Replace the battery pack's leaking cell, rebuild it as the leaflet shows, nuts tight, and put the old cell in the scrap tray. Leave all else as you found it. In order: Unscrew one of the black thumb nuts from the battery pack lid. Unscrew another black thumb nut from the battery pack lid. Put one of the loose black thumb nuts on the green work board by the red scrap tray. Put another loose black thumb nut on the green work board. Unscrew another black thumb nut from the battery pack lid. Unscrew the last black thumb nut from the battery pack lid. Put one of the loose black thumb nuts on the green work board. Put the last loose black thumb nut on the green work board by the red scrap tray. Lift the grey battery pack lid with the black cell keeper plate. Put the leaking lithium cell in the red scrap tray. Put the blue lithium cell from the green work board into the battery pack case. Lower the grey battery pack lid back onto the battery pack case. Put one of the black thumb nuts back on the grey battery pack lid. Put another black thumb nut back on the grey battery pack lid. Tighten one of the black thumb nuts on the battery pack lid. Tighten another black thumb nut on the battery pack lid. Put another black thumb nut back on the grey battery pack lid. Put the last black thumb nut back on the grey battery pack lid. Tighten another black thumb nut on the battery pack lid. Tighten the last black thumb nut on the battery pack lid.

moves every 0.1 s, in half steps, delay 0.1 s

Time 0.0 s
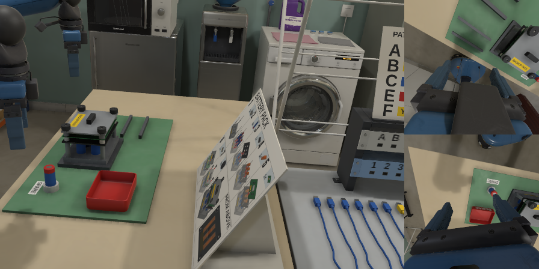C526 R410606444500600500468500595094e335570462 L405606563500600500532500405094e326558567

hold
B502501496
B507502485
B515503471
B521505458
B526506449
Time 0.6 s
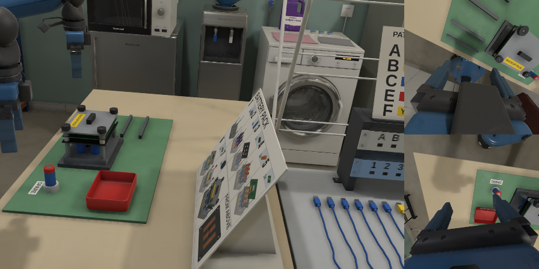C526 R408605438500600500474500597094e336570461 L410605557500600500526500403094e331558567

B530506442
B531506439
B529506441
B527505446
B523505454
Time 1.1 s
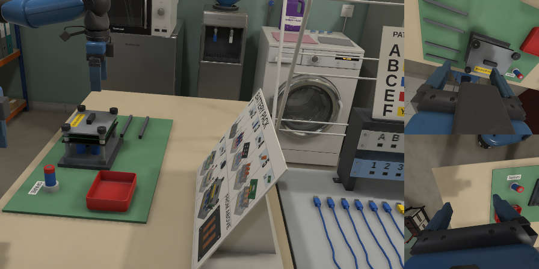C526 R405606418500600500496500600094e337570456 L433606534500600500504500400094e355558560

B516504466
B509502480
hold
hold
hold
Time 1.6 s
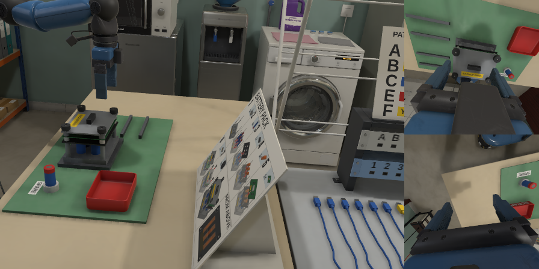C526 R401606410500600500505500600094e338570453 L439606522500600500495500400094e367558555

L498498501
hold
hold
hold
hold
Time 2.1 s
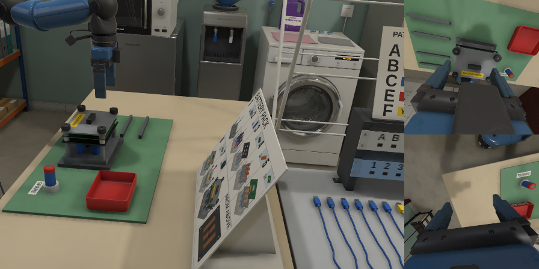C526 R401606410500600500504500600094e338570453 L439606523500600500495500400094e367558555

hold
R503502535500530500460 L498504507500538500460
R511508572500562500460 L503512514500578500460
R515512596500572500460 L505520522500592500460
R516512606500574500460 L504522526500592500500
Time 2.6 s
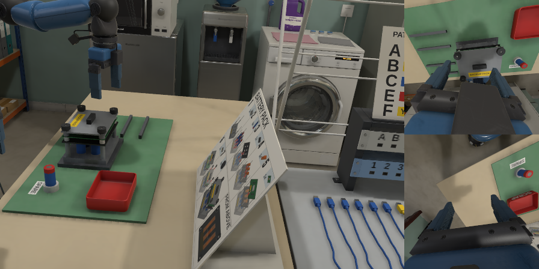C526 R403607423500600500540500592071e335571458 L439608525500600500451500413083e366559556

R516512611500574500467 L505522528500592500460
R515514609502572499500 L505522528500592500469
R517514608502572499500 L503522522500592500500
R517514608502574499500 L502518518500592500500
R517512608502574499500 L503512516499592498500
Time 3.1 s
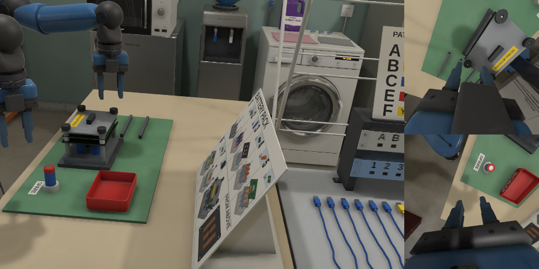C526 R407611450499600499586501551038e332572465 L440614531499600500404500473038e366560559

R517512608502574499500 L503510514499592498500
R518512610502574499500 L501508510500590500500
R518512610502572499500 L501508508500592500500
R518512610502572499500 L502504506500592500500
R516514606500574500500 L501504504500592500500
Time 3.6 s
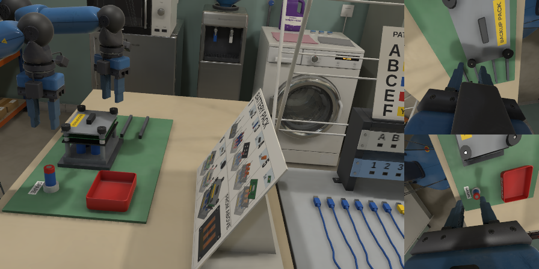C526 R412615483500600500597500477038e335572471 L441616535500600500423500564037e366560561

R516512594500574500500 L501502502500592500500
R513508578502572499500 L501502502499592498500
R509504554501574497500 L501500502499592498500
R506502530501568497500 L499500503500586500500
R503502514502542499500 L498500501500552500500
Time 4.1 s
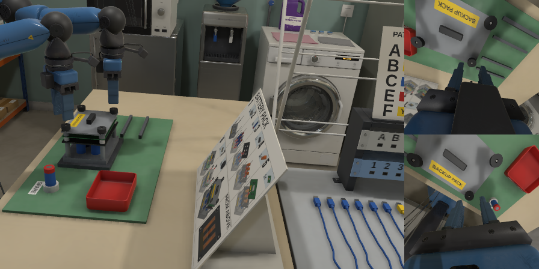C526 R416617501500600499561499420038e340570476 L441617535500600500498500600037e366560561

R500500506 L498500501500518500500
R501500502500502500500
R501500502 L500500500
hold
hold
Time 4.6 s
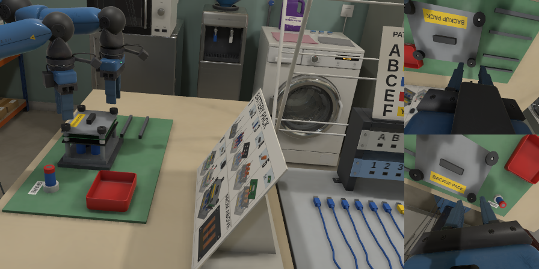C526 R416617502500600500555500417038e341570477 L441617535500600500506500600037e365560561

hold
R499520498 L499520498
R497542499 L499542498
R497542499 L500542500
R500530500 L500530500
R500518500 L500518500
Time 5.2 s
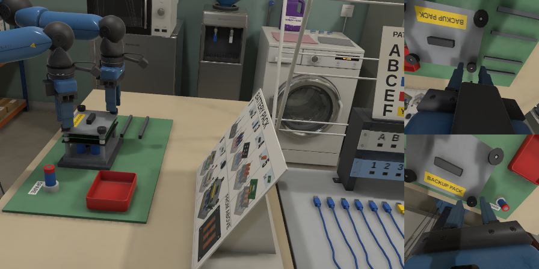C526 R416625502500600500555500417038e340570476 L441625535500600500506500600037e366560561

R498510501 L500510500
R498504501
hold
hold
R500500500500500500462 L500500500500500500462
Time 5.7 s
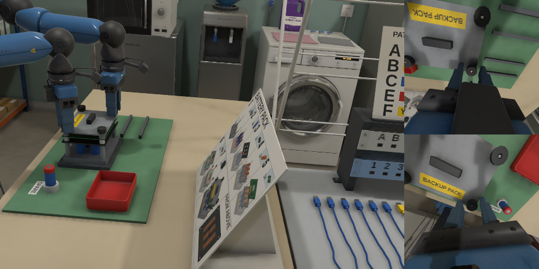C526 R415627502500600500555500417038e340570476 L441627535500600500506500600037e366560561

hold
hold
hold
hold
hold
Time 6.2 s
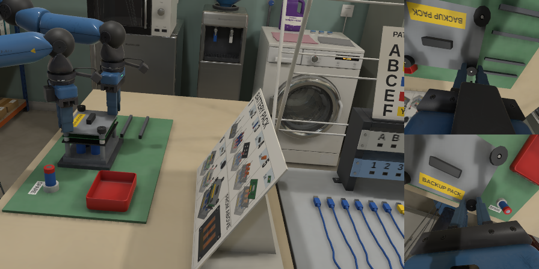C526 R416627502500600500555500417024e340570476 L441627535500600500506500600024e366560561

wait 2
R498498501500454500500 L498498501500454500500
R498498501500408500500 L498498501500408500500
R500498500500392500500 L497498499500392500500
R500498500500392500500 L499498498500392500500
R500498500500392500500 L499498498500392500500
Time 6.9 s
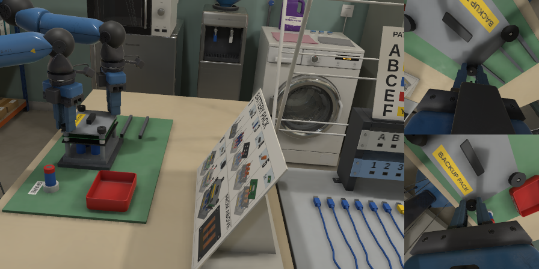C526 R415627502500600500594500467024e339570476 L441627535500600500445500583024e366560561

R500498500500392500500 L499498498500392500500
R500498500500392500500 L499498498500392500500
R500498500500392500500 L499498498500392500500
R500498500500392500500 L499498498500392500500
R500498500500392500500 L499498498500392500500
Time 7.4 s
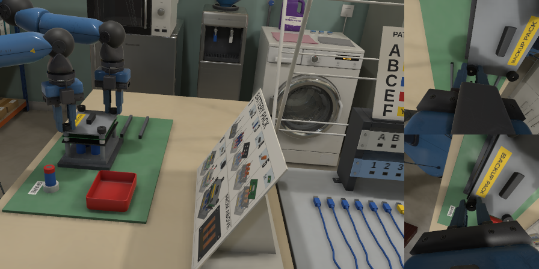C526 R415627502500600500570500571024e339570476 L441627535500600500401500485024e366560561

R500498500500392500500 L499498498500392500500
R500498500500392500500 L499498498500392500500
R500498500500392500500 L501498497500392500500
R501498502500392500500 L501498497500392500500
R501498502500392500500 L502498499500392500500
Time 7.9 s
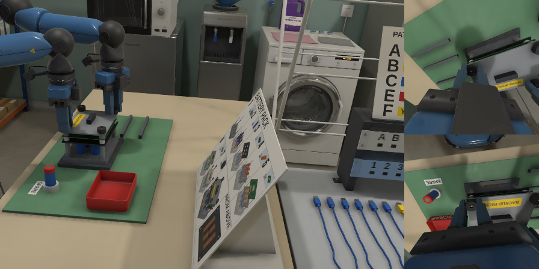C526 R415627502500600500485500599024e339570476 L441627535500600500452500412024e366560561

R501498502500392500500 L502498499500392500500
R501498502500392500500 L502498499500392500500
R501498502500392500500 L502498499500394500500
R500498500500392500500 L502498499500392500500
R500498500500392500500 L502498499500392500500
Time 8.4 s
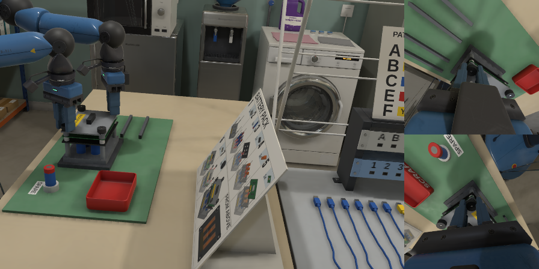C526 R415627502500600500408500538024e340570476 L441627535500600500550500414024e366560561

R501498502500392500500 L500498500500392500500
R501498502500392500500 L500498500500392500500
R501498502500392500500 L500498500500392500500
R501498502500392500500 L500498500500392500500
R501498502500392500500 L500498500500392500500
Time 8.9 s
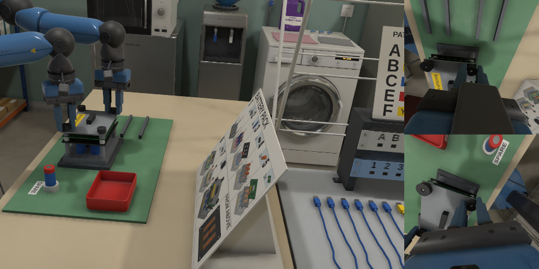C526 R416627502500600500426500433024e340570476 L441627535500600500600500509024e366560561

R498498501500392500500 L500498500500392500500
R498498501500392500500 L500498500500392500500
R498498501500400500510 L498498501500400500510
R498498501500438500508 L498498501500438500507
R498498501500478500500 L498500501500478500500
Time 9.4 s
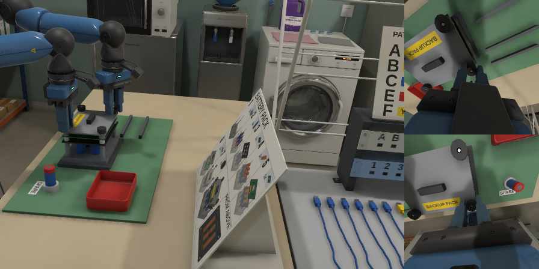C526 R416627502500600500504500400024e340570476 L441627535500600500557500582024e366560561

hold
hold
R500500500 L500498500
R500500500500508500500 L500498500500508500500
R500500500500546500500 L500500500500546500500
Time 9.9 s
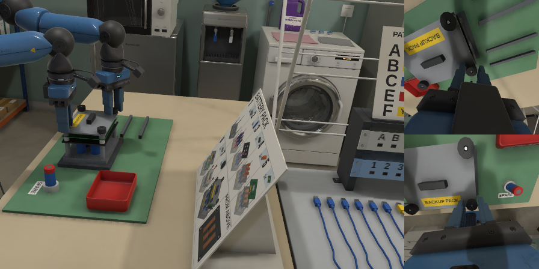C526 R415627502500600500504500400032e340570476 L441627535500600500557500582031e366560561

R500500500500586500500 L500500500500586500500
R500500500500604500500 L500500500500604500500
R500498500500608500500 L500498500500608500500
R500498500500608500500 L500498500500608500500
R500500500500608500500 L500500500500608500500
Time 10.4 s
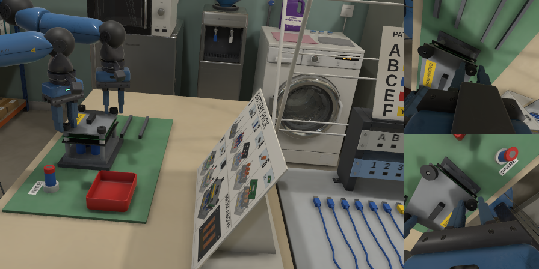C526 R416626502500600500422500438032e340570476 L441627535500600500600500503031e366560561

R500500500500608500500 L500500500500608500500
R498500501500606500500 L500500500500608500500
R498500501500608500500 L498500501500608500500
R500500500500608500500 L498498501500608500500
R500498500500608500500 L500498500500608500500
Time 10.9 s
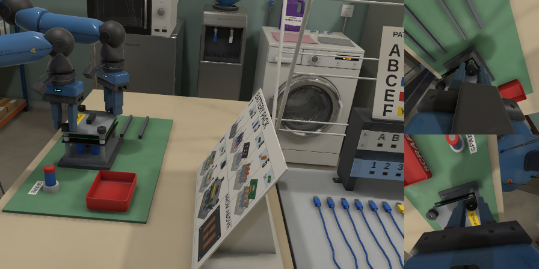C526 R415627502500600500406500535032e340570476 L441627535500600500554500416031e366560561

R500498500500608500500 L500500500500608500500
R500500500500608500500 L500500500500606500500
R500500500500608500500 L500500500500608500500
R500500500500608500500 L500498500500608500500
R498498501500608500500 L498498501500608500500
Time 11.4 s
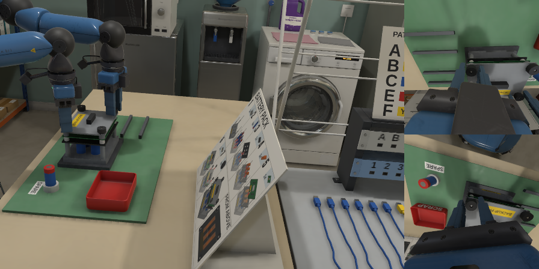C526 R416627502500600500471500596032e340570476 L441627535500600500465500406031e366560561

R498498501500606500500 L498500501500608500500
R500500500500608500500 L500500500500608500500
R500500500500608500500 L500500500500608500500
R500500500500608500500 L500500500500608500500
R500500500502608499500 L500500500500608500500
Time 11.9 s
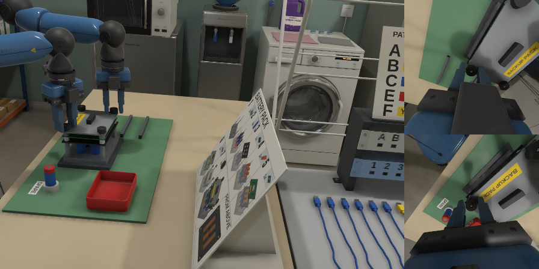C526 R416627502500600500567500574032e340570477 L441627535500600500402500481031e366560561

R500498500502608499500 L500498500500608500500
R497498499500608500500 L499498498500608500500
R499500498500608500500 L499498498499608498500
R500500500500608500500 L500500500499606498500
R500500500500608500500 L498500501500608500500
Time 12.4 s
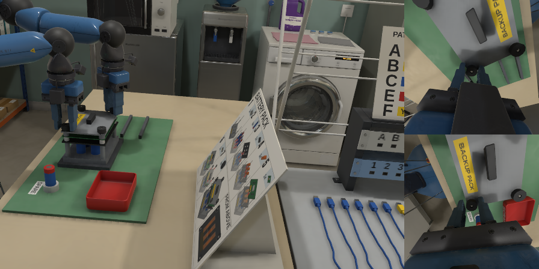C526 R415627502500600500598500481032e340570476 L441627535500600500433500574031e366560561

R500500500500608500500 L500500500500608500500
R500500500500600500500 L500500500500600500500
R500498500500562500500 L500498500500562500500
R498498501500522500500 L500498500500522500500
hold
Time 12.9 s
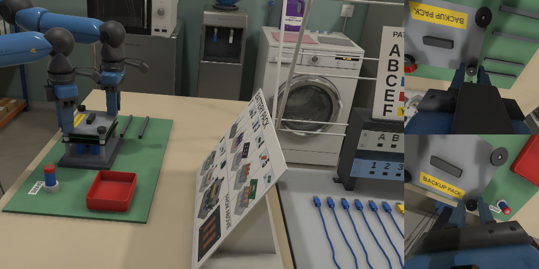C526 R416626502500600500555500417032e340570476 L441627535500600500506500600031e366560561

R500500500500500500469 L498500501500500500469
hold
hold
hold
hold
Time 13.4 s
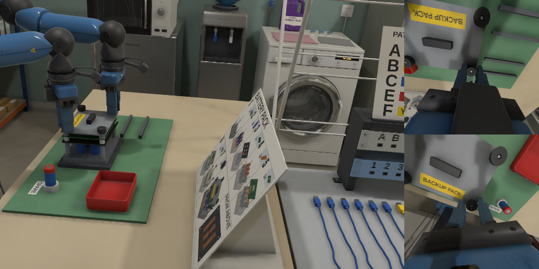C526 R416627502500600500555500417023e340570476 L441627535500600500506500600023e366560561

hold
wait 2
R498500501500454500500 L500500500500454500500
R498500501500408500500 L500498500500408500500
R498500501500394500500 L500498500500394500500
R500500500500394500500 L500500500500394500500
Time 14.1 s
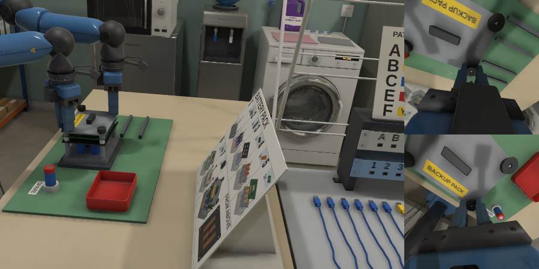C526 R416627502500600500586500448022e340570476 L441627535500600500463500593023e366560561

R500500500500392500500 L500498500500392500500
R500500500500392500500 L500498500500392500500
R500500500500392500500 L500498500500392500500
R500500500500392500500 L500498500500392500500
R500500500500392500500 L500498500500392500500
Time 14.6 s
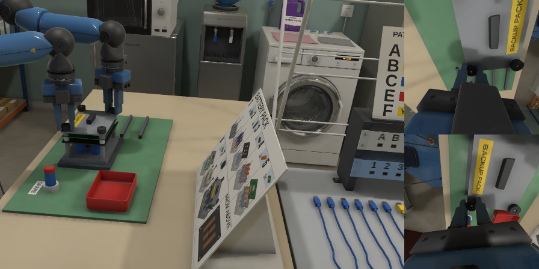C526 R415626502500600500593500537022e340570476 L441627535500600500404500526023e366560561

R500500500500392500500 L500500500500392500500
R500500500500392500500 L500498500500392500500
R500500500500392500500 L500498500500392500500
R500500500500392500500 L500498500500392500500
R500500500500392500500 L500498500500392500500
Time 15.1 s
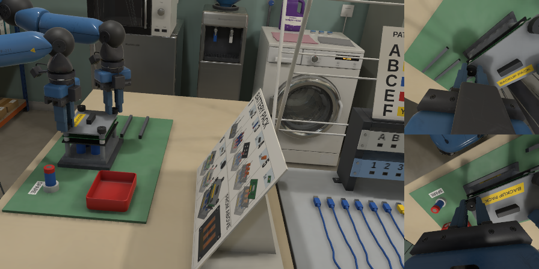C526 R415626502500600500516500599022e340570476 L441627535500600500428500431023e366560561

R501500502500392500500 L500498500500392500500
R501500502500392500500 L500498500500392500500
R501500502500392500500 L500498500500392500500
R501500502500392500500 L500498500500392500500
R501500502500392500500 L499498498500392500500
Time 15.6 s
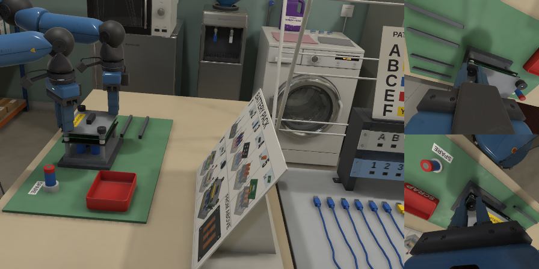C526 R415626502500600500424500565022e340570476 L441627535500600500522500402023e366560561

R501500502500390500500 L499498498498392501500
R501500502500390500500 L499498498498392501500
R501500502500392500500 L499498498500392500500
R499500503500392500500 L499498498500392500500
R499500503500392500500 L499498498500392500500
